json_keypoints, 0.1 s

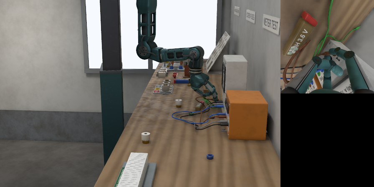R 376 -148 906, 62 -13 -78, 76 -16 63, 19, tips 0 29 106, 12 7 151, -9 5 149. Base. Camera -57 -1872 1398, 4 97 -25, 100 -5 -2
{"arm": {"points": [302.5, -132.3, 999.6, 361.5, -144.8, 894.0, 391.2, -151.3, 918.7], "thumb": [0.0, 29.4, 105.6], "index": [12.4, 7.2, 151.2], "middle": [-8.6, 5.0, 149.4]}, "base": [0.0, 0.0, 0.000]}

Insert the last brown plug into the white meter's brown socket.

{"arm": {"points": [306.8, -132.4, 998.6, 366.8, -145.2, 893.9, 394.5, -151.1, 916.8], "thumb": [0.0, 29.3, 105.8], "index": [-7.7, -3.9, 137.3], "middle": [10.3, -6.0, 135.6]}, "base": [-0.1, 0.0, 0.000]}
